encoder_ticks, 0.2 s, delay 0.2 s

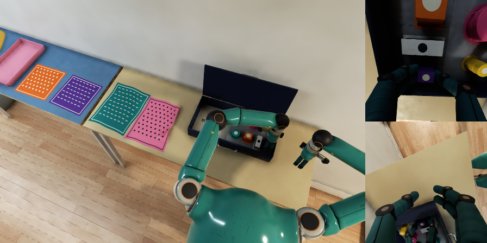R joints 120 89 -75 127 -71 90 92, 402 -236 152, 1 0 -100, -90 44 -1, 29, tips 0 -23 146, 12 22 147, -12 23 147. L joints 128 25 -90 76 -76 79 71, 500 -95 64, 1 -1 -100, 99 -11 1, 25, tips 0 21 145, 12 -21 146, -12 -21 146. Torso joints 382. Base. Camera -173 132 1329, 47 17 -87, 27 -96 -4
3408,3057,1199,3496,1241,3074,3093,29,0,-23,146,12,22,147,-12,23,147,3500,2327,1025,2913,1189,2946,2851,25,0,21,145,12,-21,146,-12,-21,146,382,0,0,2048

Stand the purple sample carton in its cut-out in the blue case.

3418,2949,1221,3569,1237,3055,3138,32,0,-25,146,12,24,147,-12,24,147,3508,2330,1030,2912,1195,2954,2849,32,0,26,146,12,-25,147,-12,-25,147,382,0,0,2048
